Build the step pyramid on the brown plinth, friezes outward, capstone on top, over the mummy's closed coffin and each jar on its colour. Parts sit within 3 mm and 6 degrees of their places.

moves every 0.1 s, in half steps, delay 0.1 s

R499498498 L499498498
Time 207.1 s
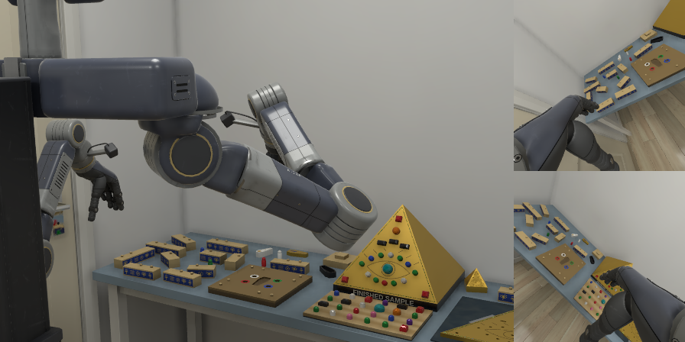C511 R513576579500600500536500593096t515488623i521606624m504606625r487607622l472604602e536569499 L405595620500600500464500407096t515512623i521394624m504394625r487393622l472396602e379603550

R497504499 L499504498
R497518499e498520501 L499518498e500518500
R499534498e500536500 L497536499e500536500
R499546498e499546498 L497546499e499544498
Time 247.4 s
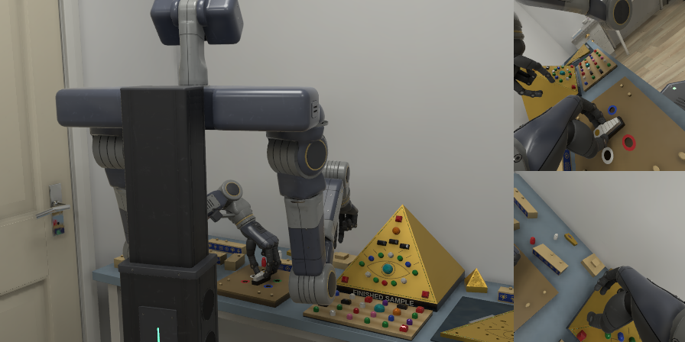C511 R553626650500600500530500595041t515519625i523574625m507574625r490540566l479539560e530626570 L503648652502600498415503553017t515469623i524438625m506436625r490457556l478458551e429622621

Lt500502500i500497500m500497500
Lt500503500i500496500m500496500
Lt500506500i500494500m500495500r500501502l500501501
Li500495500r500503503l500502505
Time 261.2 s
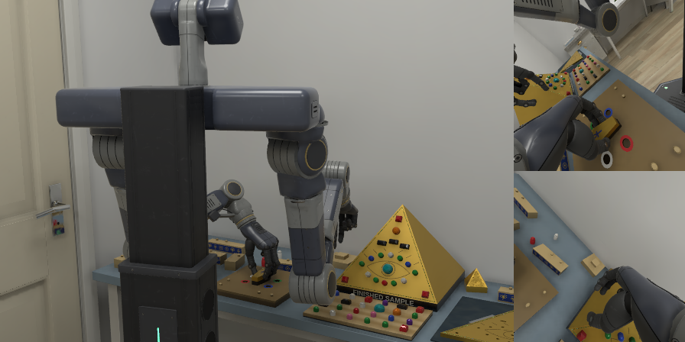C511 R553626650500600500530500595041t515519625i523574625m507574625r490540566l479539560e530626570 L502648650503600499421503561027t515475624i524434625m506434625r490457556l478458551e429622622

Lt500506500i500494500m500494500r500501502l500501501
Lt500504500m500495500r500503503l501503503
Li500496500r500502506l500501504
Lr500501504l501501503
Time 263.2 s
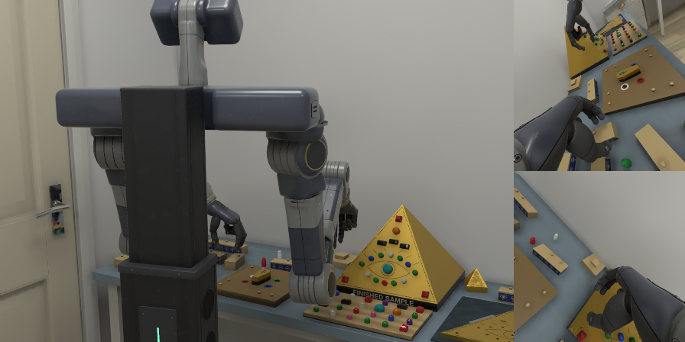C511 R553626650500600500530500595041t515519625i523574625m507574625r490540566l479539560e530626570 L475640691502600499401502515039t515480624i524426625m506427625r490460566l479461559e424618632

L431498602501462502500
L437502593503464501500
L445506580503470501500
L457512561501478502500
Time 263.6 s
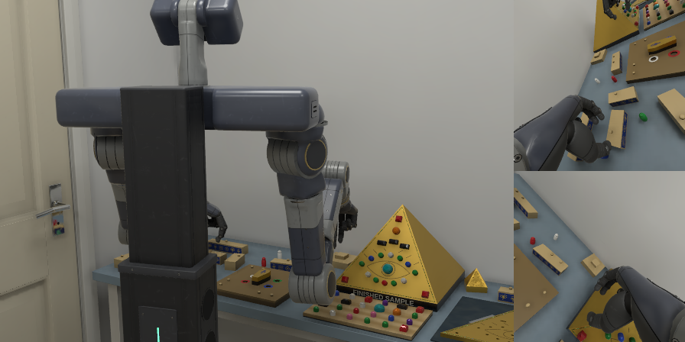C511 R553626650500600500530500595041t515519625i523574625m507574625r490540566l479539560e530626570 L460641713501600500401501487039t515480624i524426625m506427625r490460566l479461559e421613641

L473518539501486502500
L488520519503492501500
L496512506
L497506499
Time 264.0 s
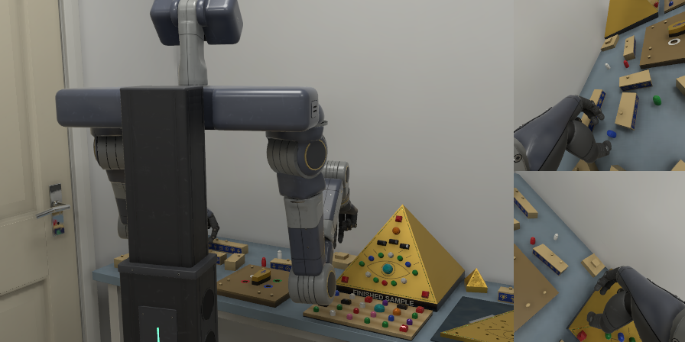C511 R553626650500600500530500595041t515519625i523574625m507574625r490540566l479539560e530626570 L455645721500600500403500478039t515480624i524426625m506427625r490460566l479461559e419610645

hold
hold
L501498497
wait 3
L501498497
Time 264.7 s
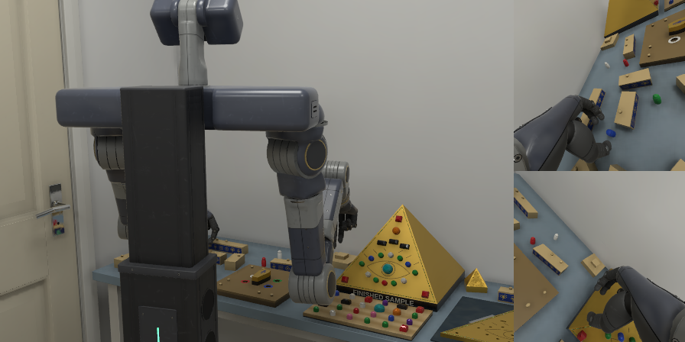C511 R553626650500600500530500595041t515519625i523574625m507574625r490540566l479539560e530626570 L455645721500600500402500478039t515480624i524426625m506427625r490460566l479461559e419610644

hold
L501498497
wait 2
L499510496t500495500i500504500m500505500
L499522496
L499530496500498500500t500495500i500504500m500504500
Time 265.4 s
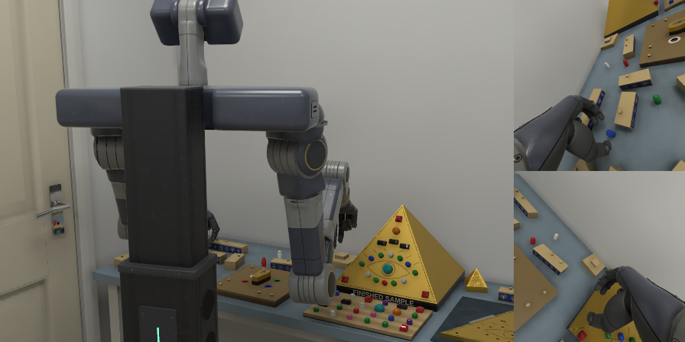C511 R553626650500600500530500595041t515519625i523574625m507574625r490540566l479539560e530626570 L455646720500600500402500478037t515479624i524427625m506428625r490460566l479461559e419610644

L499530498i500501500
L499524498t501492499i500503500m500504499r500500499l500500499
L501512497t500498500i500501500m500502500r499500500l500501500
Lt500492498i500504499m500504499r500500498l500500499
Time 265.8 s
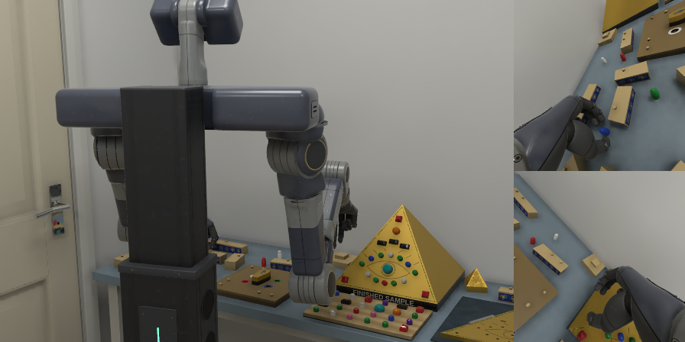C511 R553626650500600500530500595041t515519625i523574625m507574625r490540566l479539560e530626570 L455652720500600500403500477026t515473624i524431625m506433625r490460566l479461559e420611643

Lt499503500i500501500m500498500r500500501l500500501
hold
Lt500505501i500499501r500500501
hold
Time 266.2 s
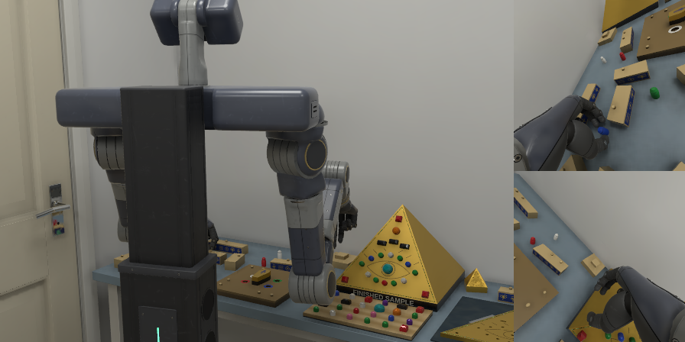C511 R553626650500600500530500595041t515519625i523574625m507574625r490540566l479539560e530626570 L455653720500600500403500477024t515472624i524433625m506433625r490460566l479461560e420611643

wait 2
Lt500495500i500506499m500504500
hold
Lt500495500i500505500m500504500
Lt500496500i500504500m500504500
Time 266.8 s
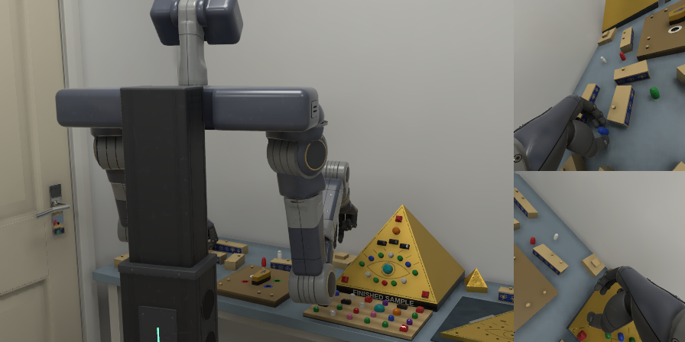C511 R553626650500600500530500595041t515519625i523574625m507574625r490540566l479539560e530626570 L455653720500600500403500477018t515470624i524438625m506436625r490460566l479461560e420611643

Lt500496500i500504500m500504500
Lt500496500i500505500m500504500
Lt500496500i500504500m500504500
Lt500501500i500501500m500504500
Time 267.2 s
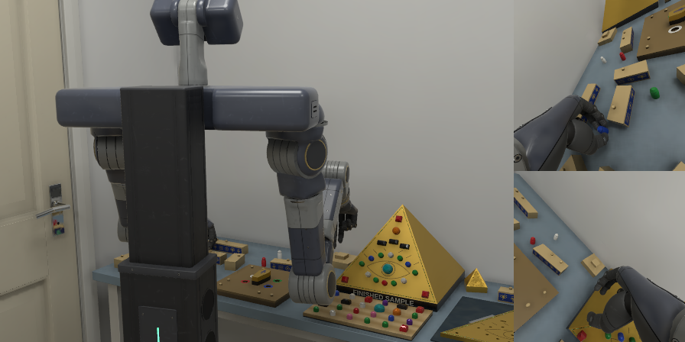C511 R553626650500600500530500595041t515519625i523574625m507574625r490540566l479539560e530626570 L455653720500600500403500477009t515466624i524442626m506441625r490460566l479461560e420611643

Lt500501500i500499500m500504500
Lt500495499i499502500m500500499
Lt501489497i499505499m500501499r500500498l500500498
Lt501491498i499504499r500500497l501500497
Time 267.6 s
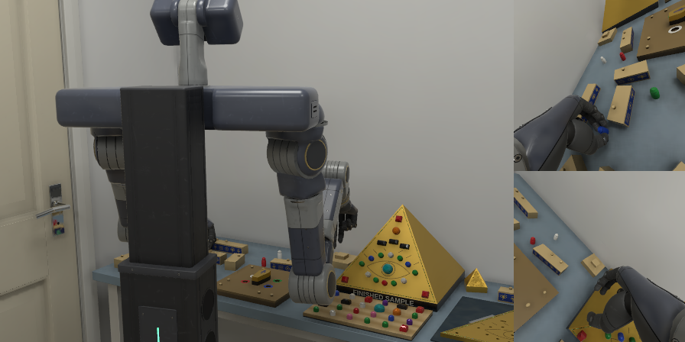C511 R553626650500600500530500595041t515519625i523574625m507574625r490540566l479539560e530626570 L455653720500600500403500477008t515465625i524443626m506442625r490460566l479461560e420611643

Li499505498m500503499r500500497
Lt501492498m500504498r500500497l501499497
Lr500500497
Lr500500497l500500498
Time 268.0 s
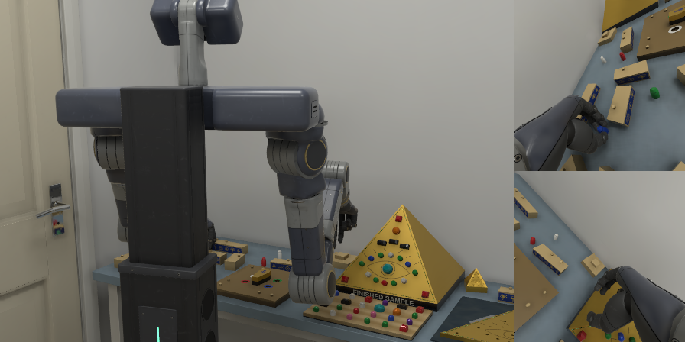C511 R553626650500600500530500595041t515519625i523574625m507574625r490540566l479539560e530626570 L455653720500600500403500477006t515464624i524443626m506442625r490460562l479460556e420611643

Lt501491497r500500497l500500498
L499494498i499505498l500500498
L499488498r500499497l500499498
L499470498i499506498l500499498
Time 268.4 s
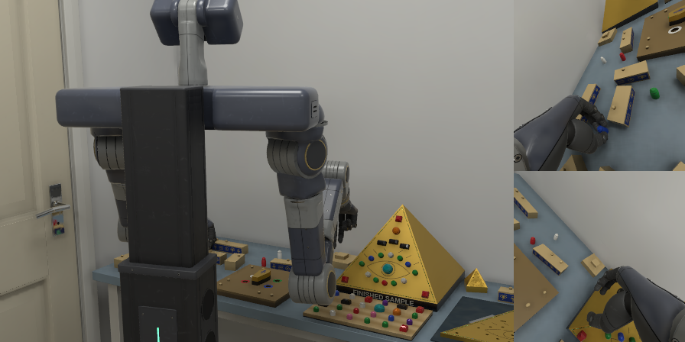C511 R553626650500600500530500595041t515519625i523574625m507574625r490540566l479539560e530626570 L455652720500600500403500477006t515464624i524443625m506442625r490460559l479460553e420611643

L499446498t501491497
L504436492r500499499l500499499
L509442482t501490497
L520460466500498500500r499499499
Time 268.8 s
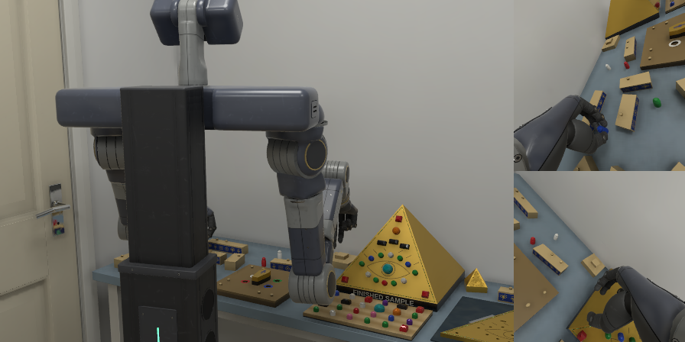C511 R553626650500600500530500595041t515519625i523574625m507574625r490540566l479539560e530626570 L456641719500600500403500477006t515464624i524443625m506442625r490459557l478459551e419610644

L534480444500494500500m500504498r499499499
L547494422500492500500
L559498406500492500500t501489497r500499500
L566500395500492500500i499506498
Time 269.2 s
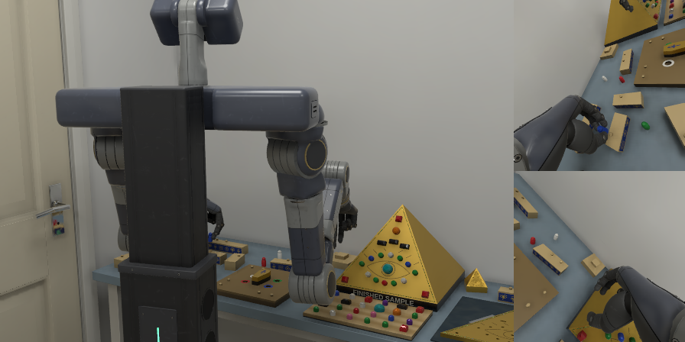C511 R553626650500600500530500595041t515519625i523574625m507574625r490540566l479539560e530626570 L464637706500600501404500472006t515464624i524443626m506442625r490458556l478458551e421616636

L569500392498490501500
L569498392497490499500m500505498
L569498392499490498500
L566500391500490500500
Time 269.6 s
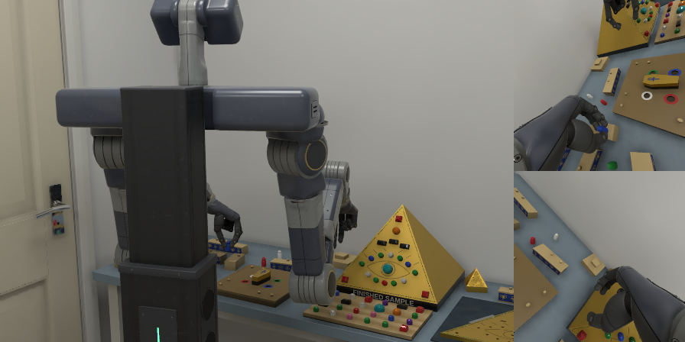C511 R553626650500600500530500595041t515519625i523574625m507574625r490540566l479539560e530626570 L479637683500600500406500465005t515463624i524444625m506442625r490457556l478458551e424623619

L566500391500490500500
L566500391500490500500
L567500393499490498500
L563502400497492499500
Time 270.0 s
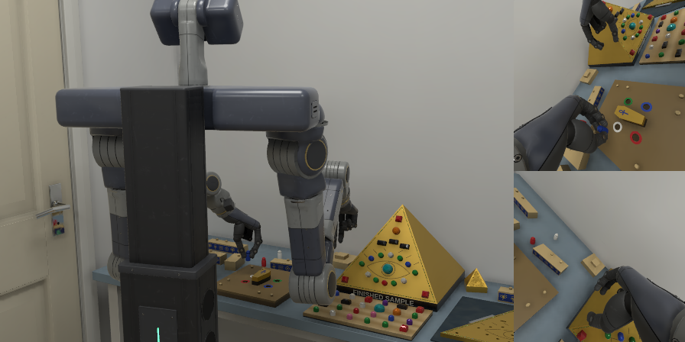C511 R553626650500600500530500595041t515519625i523574625m507574625r490540566l479539560e530626570 L494637659500600501409500458005t515463624i524444625m506442625r490457556l478458551e423626605

L552508412498492501500
L541518433500494500500t502490497i498507498
L527530455499496498500
L512534475
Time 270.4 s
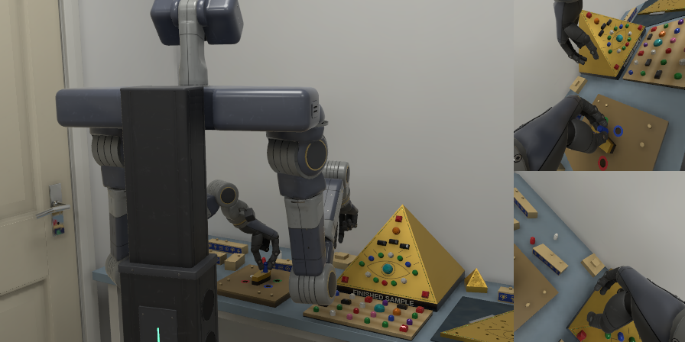C511 R553626650500600500530500595041t515519625i523574625m507574625r490540566l479539560e530626571 L505640642500600500411500454005t515463624i524444626m506442625r490457556l478458551e421627601

L504532488
L501524497500500500500
L498512501
L498504501
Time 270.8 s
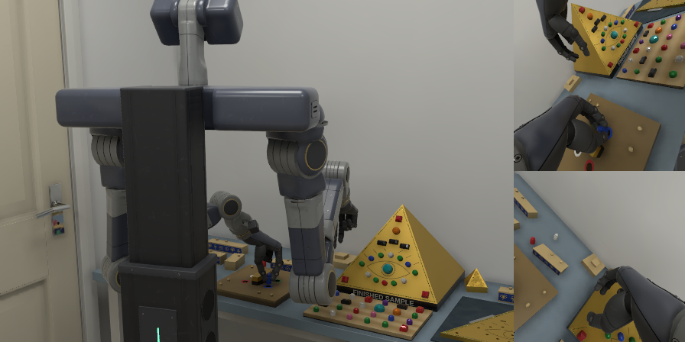C511 R553626650500600500530500595041t515519625i523574625m507574625r490540566l479539560e530626571 L506647639500600500412500453005t515463624i524444626m506442625r490457556l478458551e419627598

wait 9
L497500499
hold
hold
L497500499
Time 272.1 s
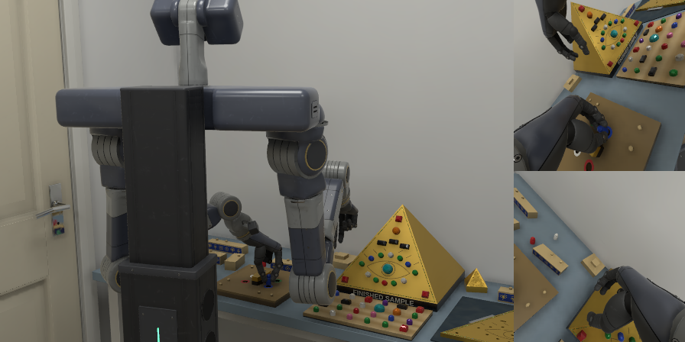C511 R553626650500600500530500595041t515519625i523574625m507574625r490540566l479539560e530626570 L506647640500600500412500453005t515463624i524444626m506442625r490457556l478458551e419627597

hold
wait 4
L497500499503500497500
L497502499504500492500t503490496i498507497
L497506497
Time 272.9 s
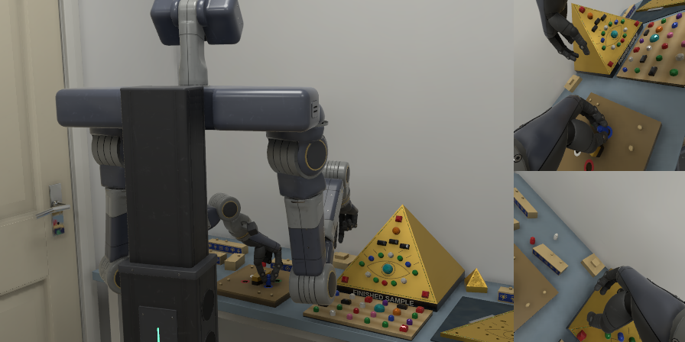C511 R553626650500600500530500595041t515519625i523574625m507574625r490540566l479539560e530626570 L506647640502600501412502453005t515463624i524444626m506442625r490457556l478458551e418627597

L497510497
L499510498
L500508500
Lt501489497m499503499
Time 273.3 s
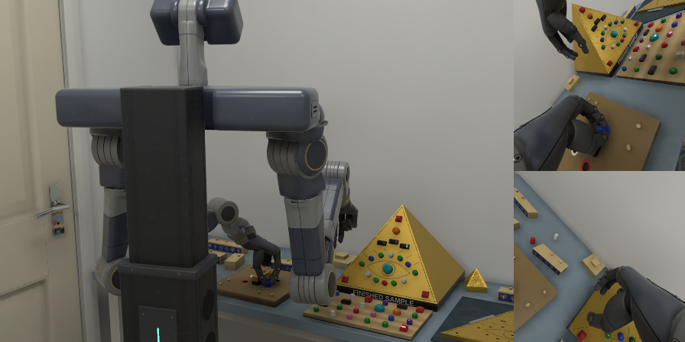C511 R553626650500600500530500595041t515519625i523574625m507574625r490540566l479539560e530626570 L506649640503600501412504453006t516464624i524444625m506443625r490457556l478458551e417626594

hold
hold
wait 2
Lt501495499i499504499m500502500
Lt500501500i500501500m500501500
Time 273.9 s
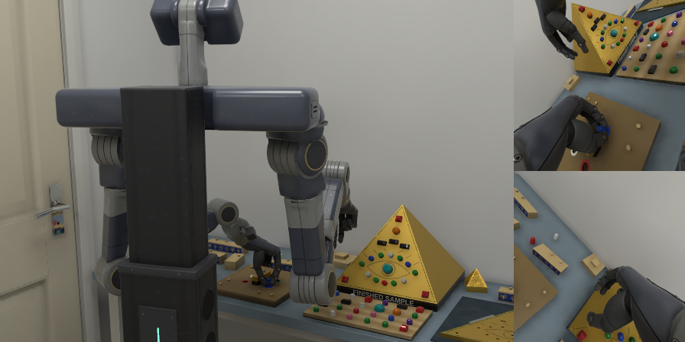C511 R553626650500600500530500595041t515519625i523574625m507574625r490540566l479539560e530626571 L506650640503600501412504453005t516464624i524444625m505443625r490457556l478458551e417626594

Lt500501500i500499500m500498500
Lt500502500i500497500m500497500
Lt500503500i500496500m500495500
Lt500508500i500491500m500492500r500501502l500501501
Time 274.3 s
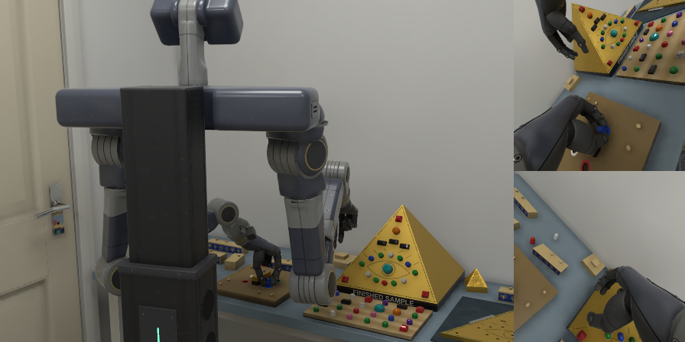C511 R553626650500600500530500595041t515519625i523574625m507574625r490540566l479539560e530626571 L506650640503600501412504453010t516466624i524441626m505440625r490457556l478458551e417626594

Li500492500r500501504l500500503
Lm501496500l500501503
Lr500501506l501502506
Lr500501505
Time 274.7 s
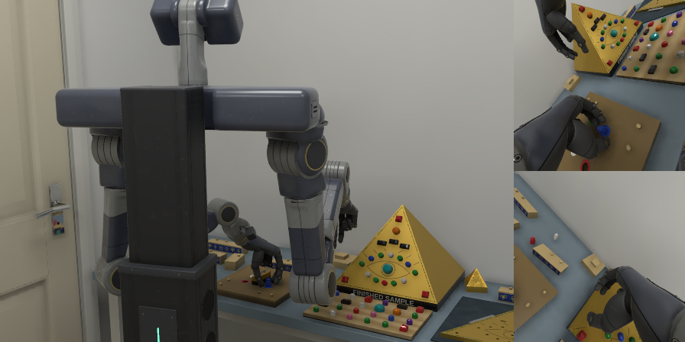C511 R553626650500600500530500595041t515519625i523574625m507574625r490540566l479539560e530626571 L506650640503600501412504453025t515473624i524433626m506433625r490459560l478459554e417626594

L497494499r500501505l500500503
L497484499r500500502l500500502
L499470498r500500501
L499456498
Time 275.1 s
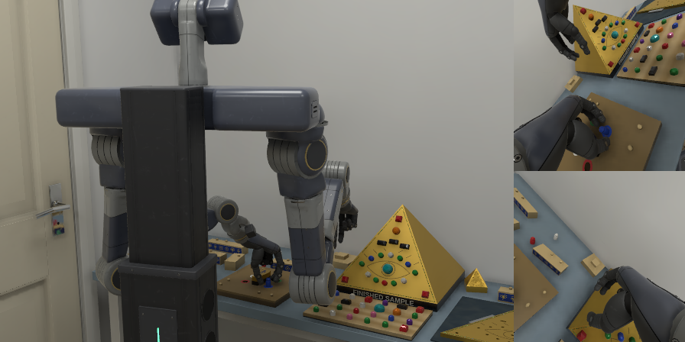C511 R553626650500600500530500595041t515519625i523574625m507574625r490540566l479539560e530626571 L506647640503600501412504453026t515474624i524433626m506433625r490460566l478461559e417627594

L500456506
L502472518
L505488540
L508496567
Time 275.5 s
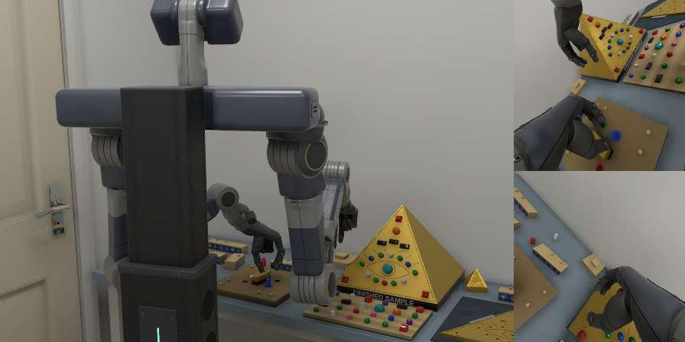C511 R553626650500600500530500595041t515519625i523574625m507574625r490540566l479539560e530626570 L507640643503600501412504453026t515474624i524433626m506433625r490460566l478461559e420627599

L513498593499500503500
L516500615
L517500625
L519498629
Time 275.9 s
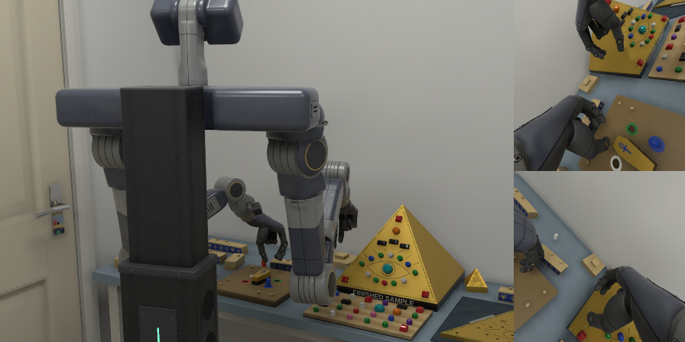C511 R553626650500600500530500595041t515519625i523574625m507574625r490540566l479539560e530626570 L510640665502600501412502453026t515474624i524433626m506433625r490460566l478461559e427625613

L518498627501500502500
L518498627
L516500619
L514506603500498500500
